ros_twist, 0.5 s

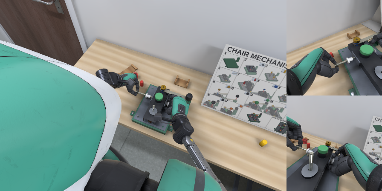R 475 -74 869, 33 46 -83, 93 0 37, 18, tips 15 24 124, 15 70 125, 7 44 74, -10 40 66, -21 39 60. L 476 89 873, 0 -34 -94, -100 -3 1, 3, tips 16 -35 124, 16 -59 126, 7 -45 63, -10 -43 56, -22 -42 51. Base. Camera 9 -166 1664, 49 23 -84, 41 -91 -1

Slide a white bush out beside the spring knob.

right_twist: {linear: {x: 0.000, y: 0.000, z: 0.000}, angular: {x: 0.00, y: 0.00, z: 0.00}}
right_gripper: {position: 0.010}
right_thumb: {thumb_x: 0.000, thumb_y: 0.012, thumb_z: 0.000}
right_index: {index_x: 0.000, index_y: -0.009, index_z: 0.000}
right_middle: {middle_x: 0.000, middle_y: 0.000, middle_z: 0.000}
right_ring: {ring_x: 0.000, ring_y: 0.000, ring_z: 0.000}
right_little: {little_x: 0.000, little_y: 0.000, little_z: 0.000}
left_twist: {linear: {x: 0.000, y: 0.000, z: 0.000}, angular: {x: 0.00, y: 0.00, z: 0.00}}
left_gripper: {position: 0.000}
left_thumb: {thumb_x: -0.002, thumb_y: 0.000, thumb_z: 0.000}
left_index: {index_x: 0.000, index_y: 0.000, index_z: 0.000}
left_middle: {middle_x: 0.000, middle_y: 0.000, middle_z: 0.000}
left_ring: {ring_x: 0.000, ring_y: 0.000, ring_z: 0.000}
left_little: {little_x: 0.000, little_y: 0.000, little_z: 0.000}
cmd_vel: {linear: {x: 0.000, y: 0.000}, angular: {z: 0.000}}
